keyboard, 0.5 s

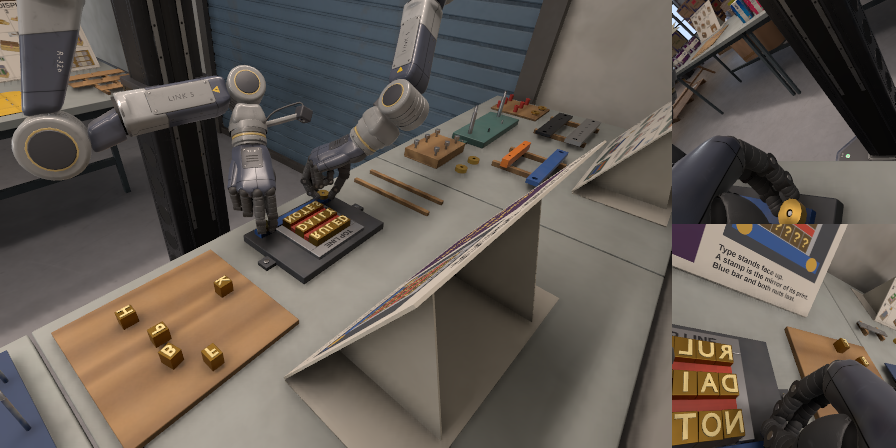R -106 415 563, 3 100 -8, 21 -9 -97, 0, tips 28 51 119, 24 58 124, 5 60 124, -10 43 55, -22 42 51. L -3 416 678, -9 100 0, 99 9 -6, 15, tips 15 -33 124, 24 -65 126, 6 -61 125, -10 -42 57, -22 -41 51. Base. Camera 1305, 3 59 81, 100 -5 0

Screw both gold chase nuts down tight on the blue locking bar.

R> z21 thumb -1 -36 11 index 2 21 5 middle 1 19 6 ring 0 -3 8 little 0 -3 7 L> a1 r1 e8 x15 thumb 0 -4 -2 index 0 1 -1 middle 0 1 0 ring 0 -1 -1
